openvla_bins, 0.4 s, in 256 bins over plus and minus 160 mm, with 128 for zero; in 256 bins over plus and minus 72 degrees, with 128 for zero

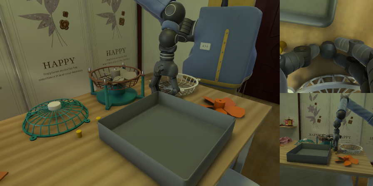R 111 16 817, -1 90 44, -79 -28 55, 24, tips 0 -23 176, 15 23 177, -15 24 178. Base. Camera 384, -1 -90 -43

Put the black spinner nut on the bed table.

128 118 123 128 128 128 66 128 122 129 128 131 129 128 130 128 128 128 128
